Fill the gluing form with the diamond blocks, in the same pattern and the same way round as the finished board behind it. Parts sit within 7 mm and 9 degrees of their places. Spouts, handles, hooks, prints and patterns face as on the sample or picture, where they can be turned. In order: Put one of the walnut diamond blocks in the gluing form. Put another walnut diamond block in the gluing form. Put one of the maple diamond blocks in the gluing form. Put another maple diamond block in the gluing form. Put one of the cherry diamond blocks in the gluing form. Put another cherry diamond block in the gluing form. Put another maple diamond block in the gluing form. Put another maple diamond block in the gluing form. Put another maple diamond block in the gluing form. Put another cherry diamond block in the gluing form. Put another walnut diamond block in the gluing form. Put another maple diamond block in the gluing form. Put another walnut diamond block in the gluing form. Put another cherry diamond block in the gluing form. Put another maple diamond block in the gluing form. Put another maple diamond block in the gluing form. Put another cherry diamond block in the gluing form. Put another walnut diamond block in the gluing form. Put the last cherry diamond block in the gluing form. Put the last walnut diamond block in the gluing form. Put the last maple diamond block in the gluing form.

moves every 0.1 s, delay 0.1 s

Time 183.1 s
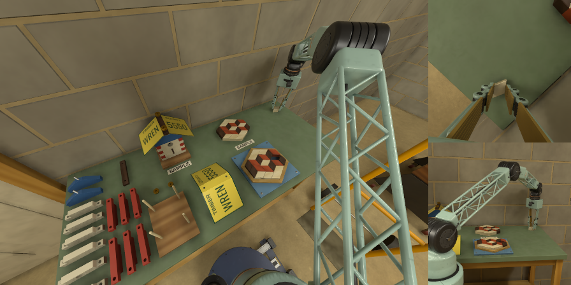C550 R614657466500600500409500542033e587534358

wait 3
R500499500
R500492500
R499483499
R497477493
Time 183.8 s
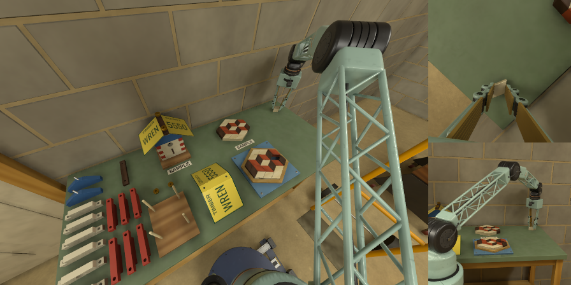C550 R614655466500600500409500542033e586533357

R495477485
R492480473499501500500
R489486463
R487491454499502501500
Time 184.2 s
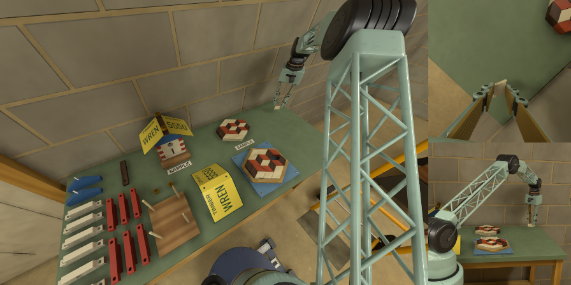C550 R612646459501600501409500542033e585520351

R485494449
R484497446498502501500
R484499446
R484499446497501500500
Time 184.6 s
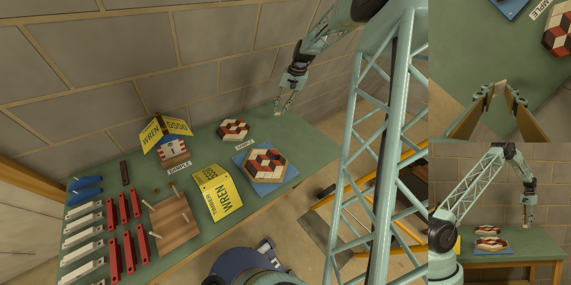C550 R606644438500600503411499545033e581499337

R484499446497502501500
R484500447
R485500447497502501500
R484500446
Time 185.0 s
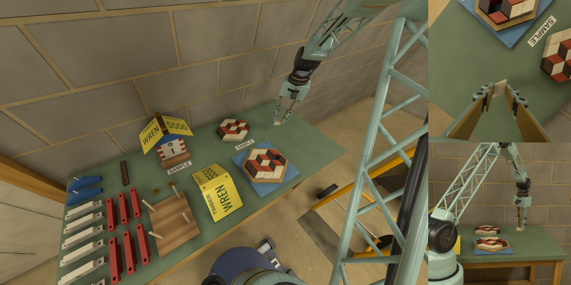C550 R598644414501600502412499547033e577483324

R484499446497502501500
R485500446
R485500446497502501500
R484500447
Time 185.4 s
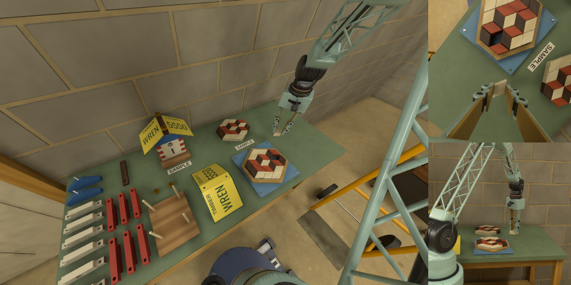C550 R592644394501600502413499549033e573471312

R484500448498502500500
R486501452
R488502457497501501500
R490502466497501501500
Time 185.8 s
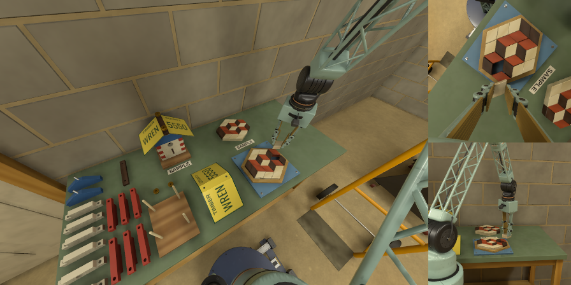C550 R585644368501600503414500551033e569462300

R492502475
R495502486
R498502493
hold
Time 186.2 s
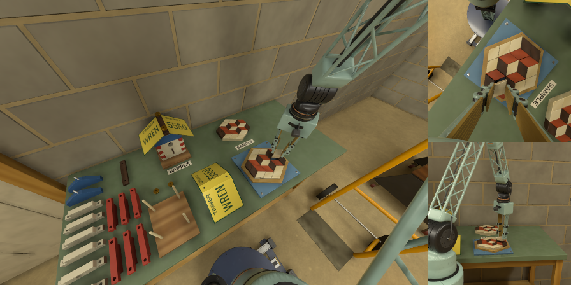C550 R581645356501600501415500552033e568459295

hold
hold
R500500500
hold
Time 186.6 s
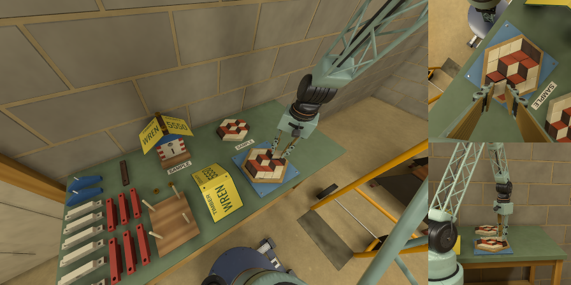C550 R581645355500600500415500552033e568459295

hold
R500504500
R500508500
R500510500
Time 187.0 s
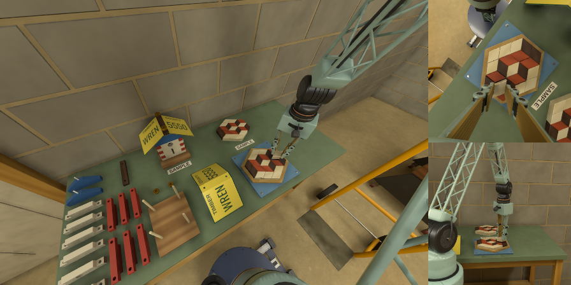C550 R581646355500600500415500552033e568460296

R500508500
R500509500
R500510500
R500508500
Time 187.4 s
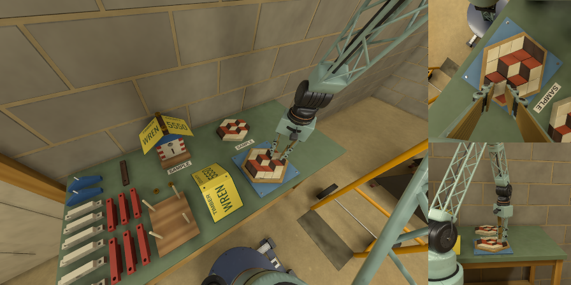C550 R581650355500600500415500552033e568462299

R500503500
R500501500
hold
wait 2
R500500500500501500510
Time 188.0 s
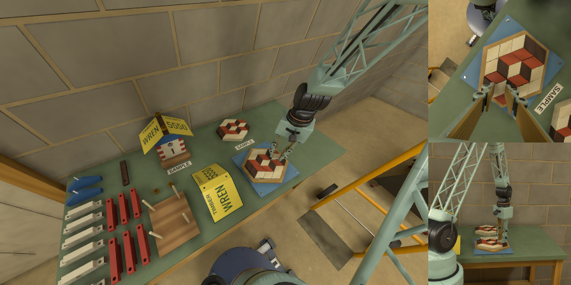C550 R581652355500600500415500552033e569463301

R500500500500501500507
hold
hold
R500499500
